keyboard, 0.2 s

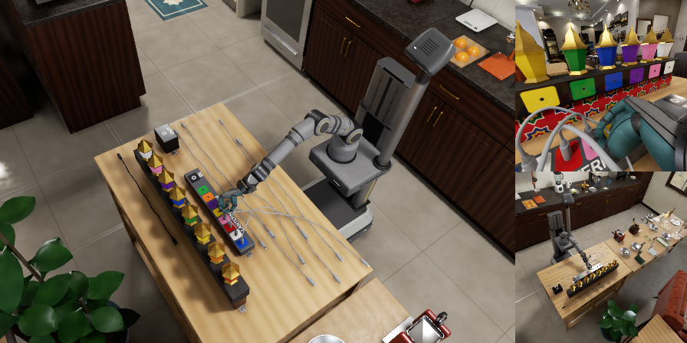R -55 1376 820, -15 66 -74, -98 0 20, 0, tips 15 33 91, 16 41 91, 6 38 53. Base. Camera 1444, 4 80 60, 100 -5 0

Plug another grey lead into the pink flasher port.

> thumb 0 -17 15 index -4 22 18 middle 0 0 2
